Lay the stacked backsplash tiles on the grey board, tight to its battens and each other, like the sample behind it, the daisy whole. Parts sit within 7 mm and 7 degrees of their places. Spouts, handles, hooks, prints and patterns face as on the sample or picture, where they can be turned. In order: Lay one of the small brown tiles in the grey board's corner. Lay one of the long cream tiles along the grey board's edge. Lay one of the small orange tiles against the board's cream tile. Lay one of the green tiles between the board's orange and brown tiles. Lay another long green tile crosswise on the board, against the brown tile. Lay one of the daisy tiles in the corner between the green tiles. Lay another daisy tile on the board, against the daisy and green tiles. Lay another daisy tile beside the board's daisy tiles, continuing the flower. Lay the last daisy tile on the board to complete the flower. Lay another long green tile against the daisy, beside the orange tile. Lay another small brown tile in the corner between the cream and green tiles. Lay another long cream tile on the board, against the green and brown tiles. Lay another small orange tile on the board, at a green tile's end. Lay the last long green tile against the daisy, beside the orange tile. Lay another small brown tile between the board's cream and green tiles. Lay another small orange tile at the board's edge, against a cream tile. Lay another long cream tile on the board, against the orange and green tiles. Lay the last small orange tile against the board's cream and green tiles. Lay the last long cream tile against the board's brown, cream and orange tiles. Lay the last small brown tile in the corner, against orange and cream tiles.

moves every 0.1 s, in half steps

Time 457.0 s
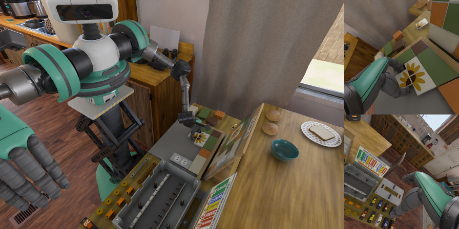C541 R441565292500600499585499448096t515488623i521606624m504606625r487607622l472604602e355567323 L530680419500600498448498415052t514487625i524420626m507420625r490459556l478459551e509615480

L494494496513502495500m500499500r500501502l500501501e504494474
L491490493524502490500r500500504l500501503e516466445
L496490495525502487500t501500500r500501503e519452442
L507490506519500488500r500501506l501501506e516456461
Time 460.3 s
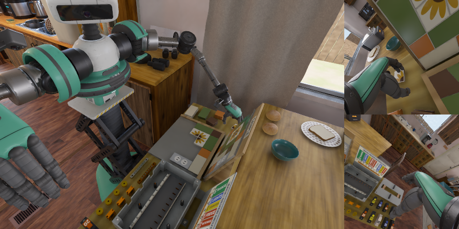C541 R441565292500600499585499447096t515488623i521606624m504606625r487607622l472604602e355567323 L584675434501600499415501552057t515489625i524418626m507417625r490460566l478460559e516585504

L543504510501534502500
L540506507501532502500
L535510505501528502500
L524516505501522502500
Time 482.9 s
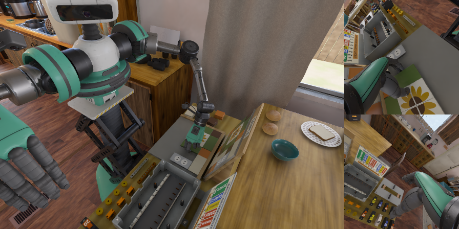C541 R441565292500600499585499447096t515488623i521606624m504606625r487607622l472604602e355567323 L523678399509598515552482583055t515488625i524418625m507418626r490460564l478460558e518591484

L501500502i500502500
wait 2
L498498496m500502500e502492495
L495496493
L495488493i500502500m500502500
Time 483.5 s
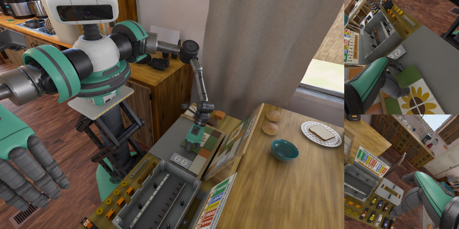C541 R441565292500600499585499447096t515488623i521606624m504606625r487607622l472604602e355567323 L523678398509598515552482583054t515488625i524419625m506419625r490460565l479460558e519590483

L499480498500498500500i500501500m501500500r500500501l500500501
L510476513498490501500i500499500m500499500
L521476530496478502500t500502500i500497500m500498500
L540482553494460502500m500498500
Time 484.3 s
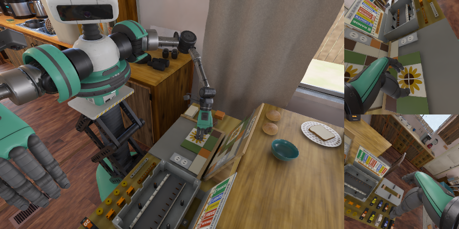C541 R441565292500600499585499448096t515488623i521606624m504606625r487607622l472604602e355567323 L536672417501599511507489599057t515489625i524417625m506417625r491460565l479460559e515584506

L564500590491432499500
L563500588490432498500e467486570
L563500588492434497500
L561502583494438496500
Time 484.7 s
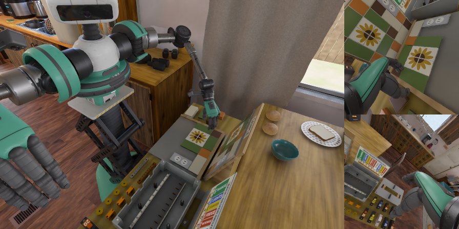C541 R441565292500600499585499448096t515488623i521606624m504606625r487607622l472604602e355567323 L549672435498600504460496591057t515489625i524417625m506417625r491460565l479460559e508582521

L553506575494444496500
L538508554496458495500
L523506534497474497500
L511504515499488498500
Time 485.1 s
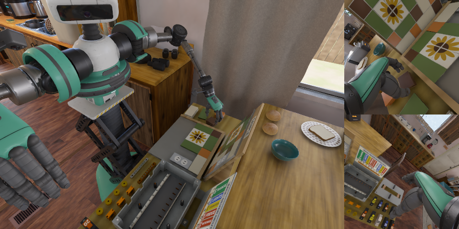C541 R441565292500600499585499447096t515488623i521606624m504606625r487607622l472604602e355567323 L558674447500600500434500575057t515489625i524417625m506417625r491460565l479460559e504583528

hold
hold
hold
hold
L500508500500498500500
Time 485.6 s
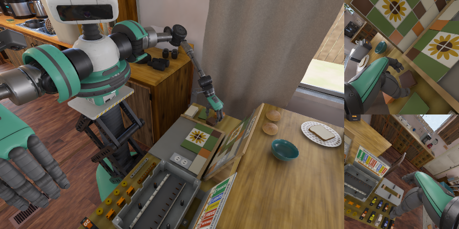C541 R441565292500600499585499448096t515488623i521606624m504606625r487607622l472604602e355567323 L558674447500600500432500574057t515489625i524417625m506417625r491460565l479460559e503583528

L499518498
L499524498
L500524500t500497500i500503500m500503500
L500516500t500495500i500505500m500505500
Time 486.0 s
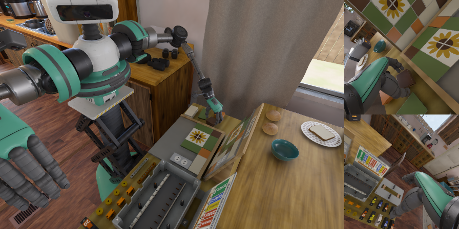C541 R441565292500600499585499448096t515488623i521606624m504606625r487607622l472604602e355567323 L558678447500600500432500573057t515489625i524417625m506418625r491460565l479460559e505584526

L500508500
L500502500t500496500i500505500m500505500
Lt500501500i500505500m500501500
Lt500499500i500501500
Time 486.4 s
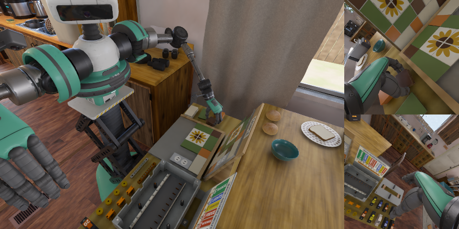C541 R441565292500600499585499448096t515488623i521606624m504606625r487607622l472604602e355567323 L558679447500600500432500573049t515487625i524423626m506422625r491460565l479460559e505585526

Lt501493499i500502499m500502499r500500499l500500499
L500498500t501486498i500503499m500505499r500500497l500500497
L496488495t501486498i499505499m500506499
L489476483500498500500t501487499i499507500m500507499r500500497
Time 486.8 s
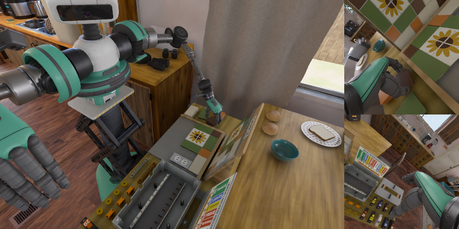C541 R441565292500600499585499448096t515488623i521606624m504606625r487607622l472604602e355567323 L558679447500600500432500573047t515484624i524422625m506422625r491460563l479460557e505585526

L474472459498494501500r500500497l501499498
L458478435497492503500l501499498
L444486419497490503500t501487498r500500497l501499498e521508467
L439494413497490503500r499500497l500500498e526508459
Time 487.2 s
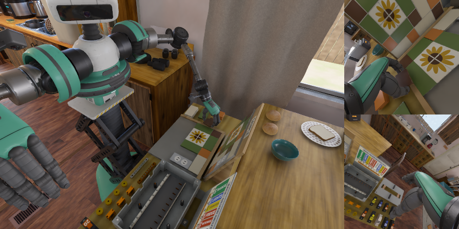C541 R441565292500600499585499447096t515488623i521606624m504606625r487607622l472604602e355567323 L550674435498600499428500569047t515485625i523423626m506423625r491460560l479459554e507585523

L438498409496490502500
L434500406497490503500r500499498l500500498
L434498406497488503500
L434498406496488502500
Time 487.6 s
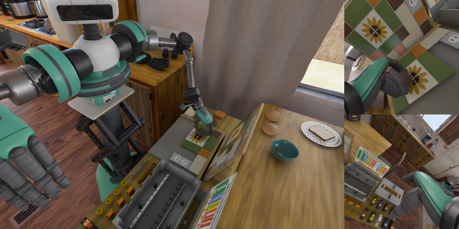C541 R441565292500600499585499448096t515488623i521606624m504606625r487607622l472604602e355567323 L537674416496600496423499564047t515485624i523423626m506423625r490459558l479459552e512590511

L434500406494488502500t500487498i500507499r499499499l500499499e522526419
L434500406494490502500
L438502409496490502500
L440504415497490503500r500498499
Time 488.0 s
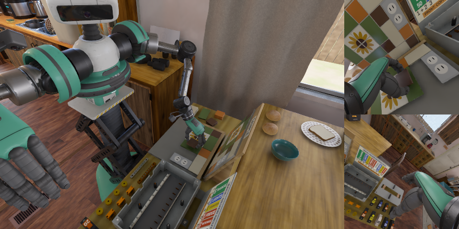C541 R441565292500600499585499447096t515488623i521606624m504606625r487607622l472604602e355567323 L523675396495600493418500557047t514485624i524423626m507423625r490459557l478458551e516596494

L455506434496492502500
L471508458e498514453
L486504482498498501500
L496500495
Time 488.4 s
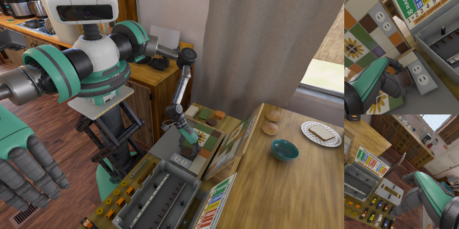C541 R441565292500600499585499448096t515488623i521606624m504606625r487607622l472604602e355567323 L517676386495599491416500554047t514485624i524423626m507423625r490457556l478458551e516600484

hold
hold
hold
hold
L500504500498498501500
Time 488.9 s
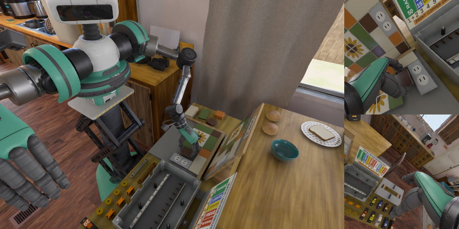C541 R441565292500600499585499448096t515488623i521606624m504606625r487607622l472604602e355567323 L516676386494599491416500554047t514485624i524423626m507423625r490457556l478458551e516600484

L502510499495496504500t502486498
L502512499
L503512501
L502508504
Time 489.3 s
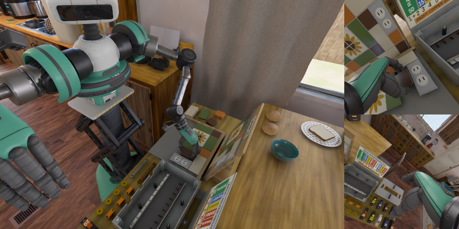C541 R441565292500600499585499448096t515488623i521606624m504606625r487607622l472604602e355567323 L517678386492599489415499552047t515485624i524423626m507423625r490457556l478458551e515601484

L502504504502500499500
L500504500510500493500
L498508496517500489500t501490499i499505499m500505499
L496506495513500490500t500497500i500502500m500502500
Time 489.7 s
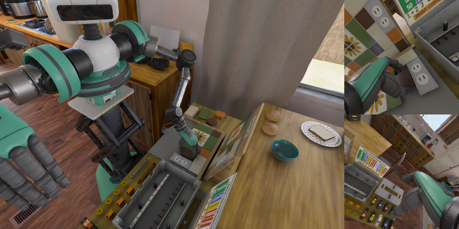C541 R441565292500600499585499447096t515488623i521606624m504606625r487607622l472604602e355567323 L517680386496600495415499552047t515485624i524423626m507423625r490457556l478458551e515602481

Lt500501500i500499500m500499500
Lt500501500i500499500
Lt500502500i500498500m500498500
Lt500502500i500497500m500497500
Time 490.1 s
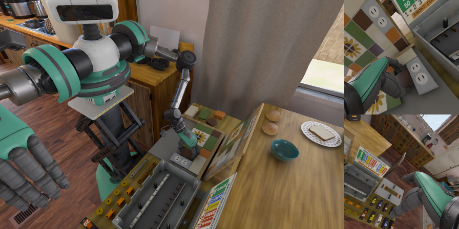C541 R441565292500600499585499448096t515488623i521606624m504606625r487607622l472604602e355567323 L517680386498600498415500552051t515487625i524421626m507421625r490457556l478458551e515602479

Lt500502500
L500500500t500501500i500498500r500502502l500501501
L500500500499500498500r500503504l501503503
L497496503497502488500t500499500r500502506l501502505
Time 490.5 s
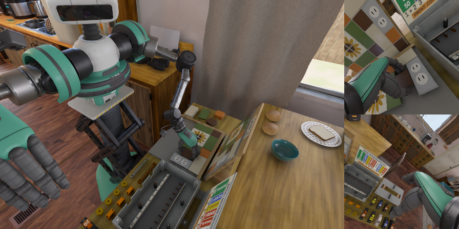C541 R441565292500600499585499448096t515488623i521606624m504606625r487607622l472604602e355567323 L517680386499600497415500552055t515489625i524419626m507419625r490459558l478460552e515602479

L493490505493504477500r500501504l500501503
L497490503490502476500l500500502e499504503
L504494498490500482500r500500502l500500502
L515496489493500490500
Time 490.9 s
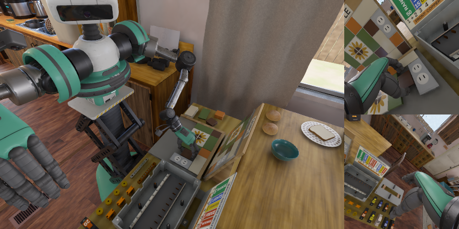C541 R441565292500600499585499448096t515488623i521606624m504606625r487607622l472604602e355567323 L517678386513599492417516553054t515488625i524419626m507419625r490460562l478461556e515603480

L524500485r500500502
L522500486r500500502l500500502
L514500492r500500502
L505498496r500500502
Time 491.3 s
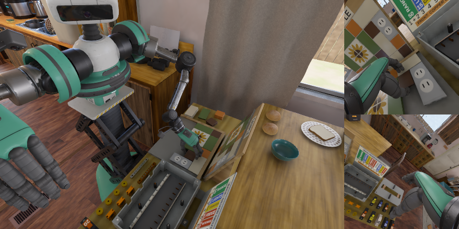C541 R441565292500600499585499447096t515488623i521606624m504606625r487607622l472604602e355567323 L521678384515598491417518553054t515488625i524419626m507419625r490460565l478461559e515603479

L502498499l501500501
hold
hold
L495498504
L488496507
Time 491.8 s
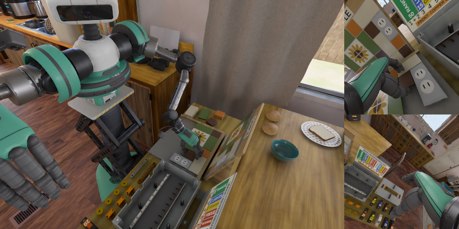C541 R441565292500600499585499448096t515488623i521606624m504606625r487607622l472604602e355567323 L521678384515598490417518553054t515488625i524419626m507419625r490460566l479461559e515603479

L488490507
L494482507
L501476523501500502500e507480521
L505478548503498503500t500501500i500498500m500498500e509474542
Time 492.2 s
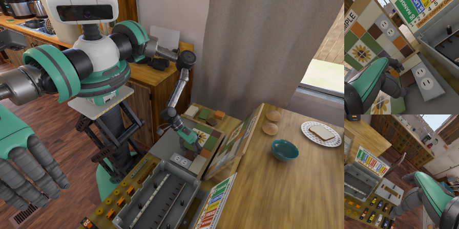C541 R441565292500600499585499448096t515488623i521606624m504606625r487607622l472604602e355567323 L520675387515598491417517553054t515488625i524419626m507419625r490460566l479461559e515601482

L508482575503498503500e505476568
L509490594504498505500e498478588
L510494606503498507500t500501500e491474602
L511498613503496507500e483472603
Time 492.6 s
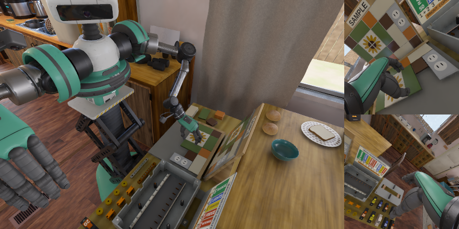C541 R441565292500600499585499448096t515488623i521606624m504606625r487607622l472604602e355567323 L521672405512599493416514552057t515489625i524417626m507417625r490460566l479461559e515596499

L511500615505496507500e473470607
L510500615505496507500e464468604
L510500615505498507500
L510502617505498507500
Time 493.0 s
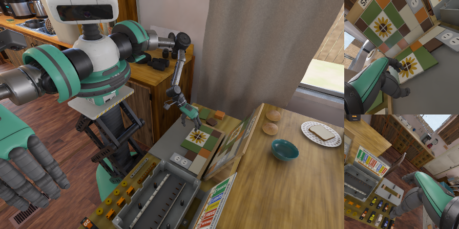C541 R441565292500600499585499448096t515488623i521606624m504606625r487607622l472604602e355567323 L523673429507600496414508550057t515489625i524417626m507417625r490460566l479461559e508590521

L512500616503496507500
L510502617503496507500
L511502613505498507500
L510504606505498507500
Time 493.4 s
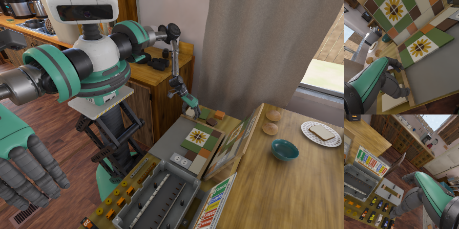C541 R441565292500600499585499448096t515488623i521606624m504606625r487607622l472604602e355567323 L525673453503600499413503549057t515489625i524417626m507417625r490460566l479461559e492583539

L508506581
L505508552502498504500
L502506525
hold
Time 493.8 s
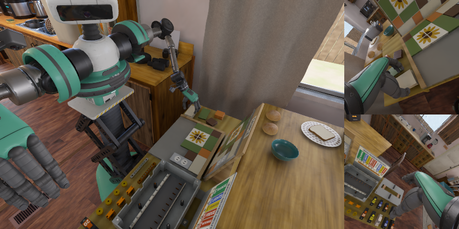C541 R441565292500600499585499447096t515488623i521606624m504606625r487607622l472604602e355567323 L526674465500600500412500548057t515489625i524417626m507417625r490460566l479461559e483579546

hold
hold
hold
L500508500
L500518500500502500500
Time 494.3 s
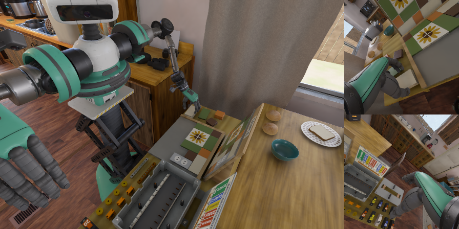C541 R441565292500600499585499448096t515488623i521606624m504606625r487607622l472604602e355567323 L526674465500600500412500547057t515489625i524417626m507417625r490460566l479461559e484579545

L500526500
L500524500t500497500i500503500m500503500
L500518500t500495500i500505500m500505500
L500510500
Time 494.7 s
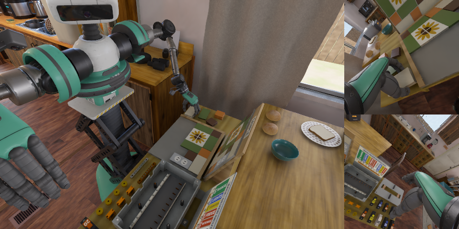C541 R441565292500600499585499448096t515488623i521606624m504606625r487607622l472604602e355567323 L526679465500600500412500548053t515487625i524419626m507419625r490460566l479461559e486580544

Lt500496500i500505500m500505500
Lt500501500i500505500m500501500
Lt500496499i499502499m499502499
L500500500t501487498i499505499m499506498r500500498l500500498
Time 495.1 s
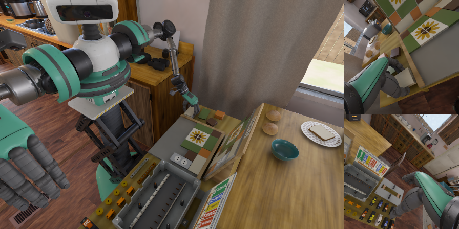C541 R441565292500600499585499448096t515488623i521606624m504606625r487607622l472604602e355567323 L526680465500600500412500548050t515487625i524423626m507422625r490460566l479461559e486581544

L500498500t502478496i499508498m499509497r500500497
L499484498t502478496i499510499m500510498l501500497
L497470493500504500500t501478496i499511499m500511498r500500497
L487464469499522498500i499512499r500500497l501499497
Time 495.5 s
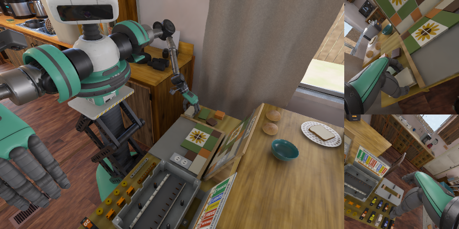C541 R441565292500600499585499448096t515488623i521606624m504606625r487607622l472604602e355567323 L526677465500600500413500549046t515484624i524422625m506422625r490460563l479461557e485580544

L476468443501540497500
L468478420500554496500r500500497l500500498
L466490408498562496500i499511498l500500498
L462498405497566497500r500499497l500500498
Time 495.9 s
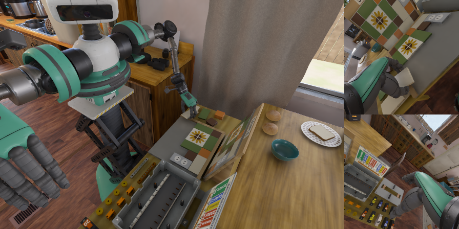C541 R441565292500600499585499447096t515488623i521606624m504606625r487607622l472604602e355567323 L520673450502600499435502576046t515484624i524423626m506423626r490460559l479460554e490582541

L462498405497568497500e552518454
L462498405497568497500e558514443
L464496404497568497500r499499498l500499499e563508432
L460498406495566498500e563502419
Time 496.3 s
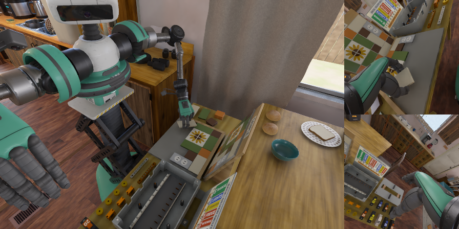C541 R441565292500600499585499448096t515488623i521606624m504606625r487607622l472604602e355567323 L513673430503600496478505598046t515484624i524423625m506423626r490459557l479460552e502585530

L462498405495566498500e566488405
L464498409495566498500e560486396
L466498410497564499500r500498499l500499499e547504400
L468498414496560500500e530530416
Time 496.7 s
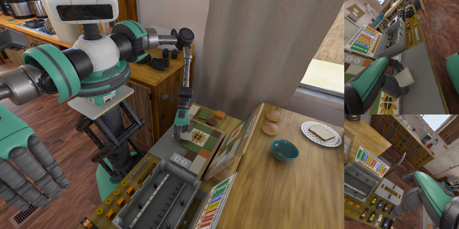C541 R441565292500600499585499448096t515488623i521606624m504606625r487607622l472604602e355567323 L505673411502600492525507597046t515484624i524423625m506423626r490458556l478459551e514584510

L467498421494556502500e519540422
L475504446496542502500
L484508468496524500500
L495506489497510499500
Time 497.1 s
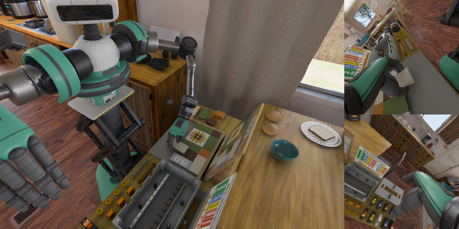C541 R441565292500600499585499448096t515488623i521606624m504606625r487607622l472604602e355567323 L500674398498599490552510585046t515484624i524423625m506423626r490457556l478458551e517591497

L499502498
hold
hold
hold
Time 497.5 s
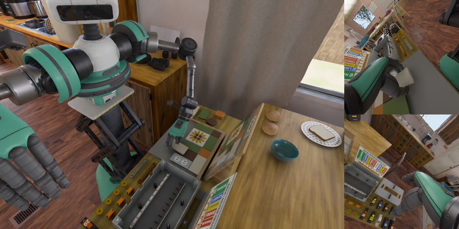C541 R441565292500600499585499448096t515488623i521606624m504606625r487607622l472604602e355567323 L500675398498599489553510584046t515484624i524423625m506423626r490457556l478458551e517591496

L496508502499498498500
L494518502499496498500
L494520502
L499516503499498498500
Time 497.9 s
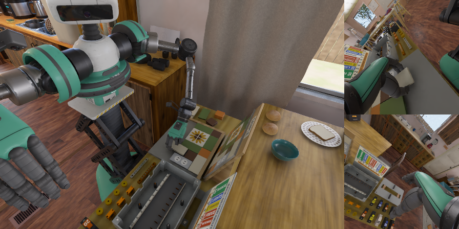C541 R441565292500600499585499448096t515488623i521606624m504606625r487607622l472604602e355567323 L499678398499599489552510585046t515484624i524423625m506423626r490457556l478458551e517592496

L501508502
L503502501501500497500
L502502495508502494500
L501506491517500489500t501483498i499508499m500508498
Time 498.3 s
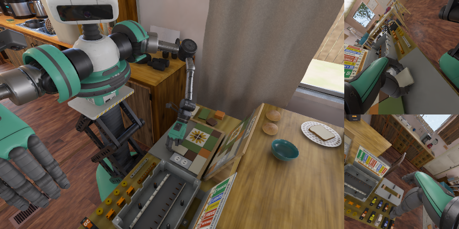C541 R441565292500600499585499448096t515488623i521606624m504606625r487607622l472604602e355567323 L500680398501600491552507585046t515484624i524423625m506423626r490457556l478458551e517592494

L501504493t500494500i500503500m500503500
L501500497505500496500t500501500i500499500m500499500
Lt500501500
Lt500501500i500497500m500498500
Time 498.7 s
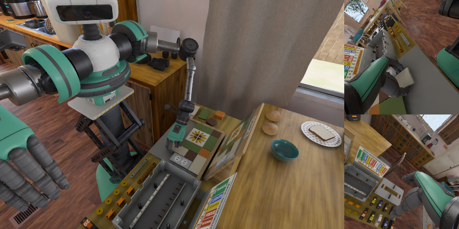C541 R441565292500600499585499448096t515488623i521606624m504606625r487607622l472604602e355567323 L500680397505600497552500585050t515487625i524422625m506422626r490457556l478458551e518590490

Lt500501500i500497500m500497500
Lt500502500i500496500
hold
Li500497500
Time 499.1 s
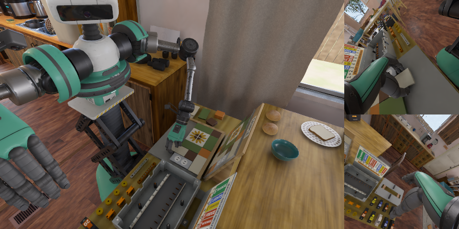C541 R441565292500600499585499448096t515488623i521606624m504606625r487607622l472604602e355567323 L500680397505600497552500585054t514488625i524419625m506419626r490457556l478458551e518590490

hold
Li500498500
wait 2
L500490500
L501478502500498500500e503482501
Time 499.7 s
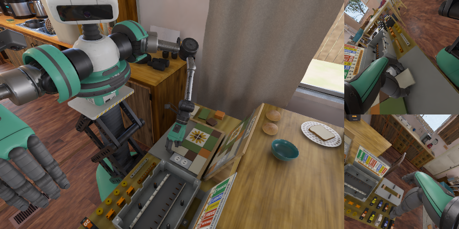C541 R441565292500600499585499448096t515488623i521606624m504606625r487607622l472604602e355567323 L500679397505600497552500585056t514489625i524417625m506419626r490457556l478458551e518590491

L513468510500492500500i500501500r500501502l500501501
L527466523500484500500t500501500i499500500m500498500r500502506l501502505
L547474543501472502500i499500500r500502504l500502504
L564482558501460502500i500499500r500503504l501502504
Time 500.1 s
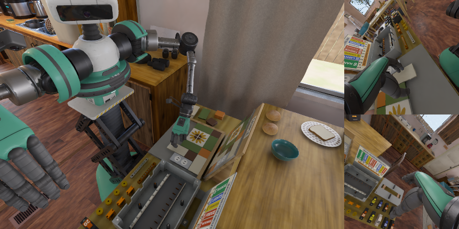C541 R441565292500600499585499448096t515488623i521606624m504606625r487607622l472604602e355567323 L507673404505600498539500592057t514489625i523417625m506417626r490459560l478460555e518585497

L576490568501454502500i501500500r500502504l501501505e483478572
L582496572501450502500
L583500573501448502500
L584500575501448502500r500500502
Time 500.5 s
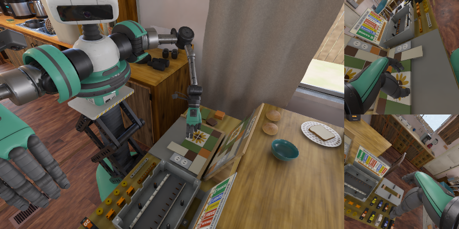C541 R441565292500600499585499448096t515488623i521606624m504606625r487607622l472604602e355567323 L524672419503600500504500600057t514489625i524417625m506417626r490461564l479461559e513581512

L586498574501448502500
L586500574500448500500r500499501
L584500575500450500500r500499501e474494541
L585500577501450502500
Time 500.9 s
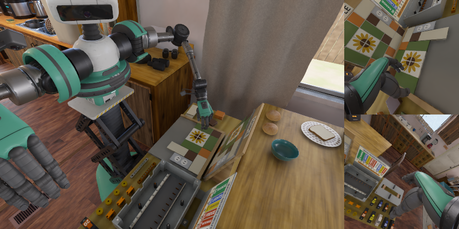C541 R441565292500600499585499448096t515488623i521606624m504606625r487607622l472604602e355567323 L541672434502600500467501595057t514489625i524417625m506417626r490460566l479461559e507581524

L587498576501448502500
L585502577502448499500
L586500574500448500500
L585500573500448500500
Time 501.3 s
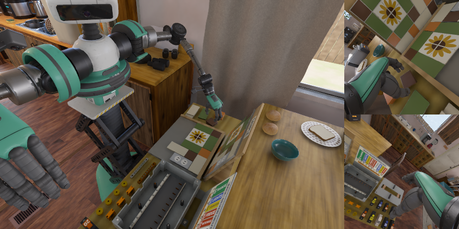C541 R441565292500600499585499448096t515488623i521606624m504606625r487607622l472604602e355567323 L559672450500600500435500576057t514489625i524417625m506417626r490460566l479461559e503581529

L580502571500450500500
L574504567500456500500
L555506548500466500500
L534506529499478498500
